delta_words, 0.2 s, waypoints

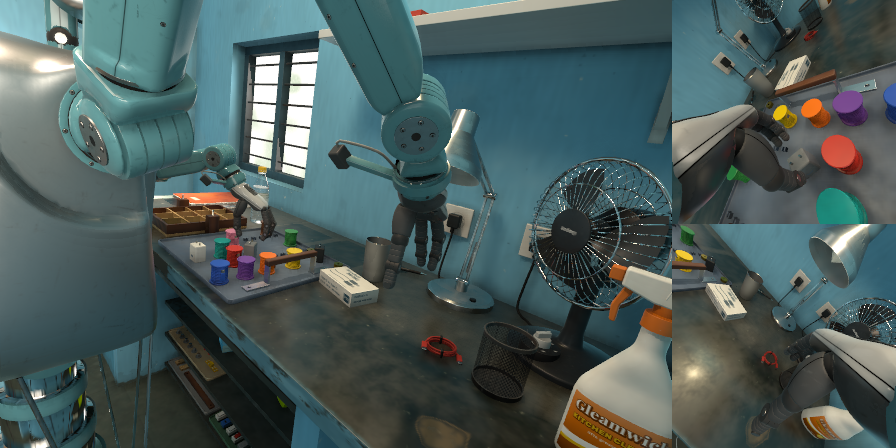R 127 171 452, 0 100 0, 60 0 80, 96, tips 15 -12 123, 21 106 124, 4 106 125. L -194 298 908, 0 100 0, -100 0 4, 52, tips 15 -13 124, 22 -80 125, 4 -81 125. Base. Camera 376, 3 25 97, 99 -13 0

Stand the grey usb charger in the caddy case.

L down 2 tipaway 0 close 1t500499500i500500500m500499500 B500500500
